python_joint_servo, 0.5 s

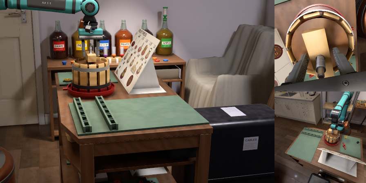R joints 17 5 90 0 85 -97, 679 -188 196, -1 0 -100, -98 17 1, 55. Camera 155 -1996 594, 37 88 -30, 92 -39 1
arm.servo_j([0.295, 0.084, 1.579, 0.001, 1.486, -1.693])
arm.gripper.move(0.055)

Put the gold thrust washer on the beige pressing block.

arm.servo_j([0.260, 0.060, 1.529, 0.002, 1.562, -1.683])
